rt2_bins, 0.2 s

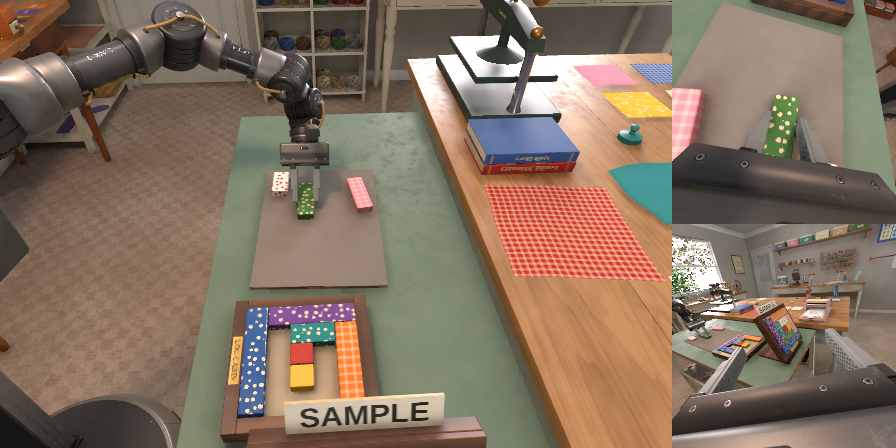R 429 -382 292, 76 65 -7, 65 -75 12, 110. L 507 523 38, 14 -68 -72, -98 -19 0, 36. Base. Camera 708 -221 681, -13 71 -69, 98 17 0

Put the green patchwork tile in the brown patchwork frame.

0 128 128 128 128 128 128 0 128 126 143 128 128 128 255 128 128 128
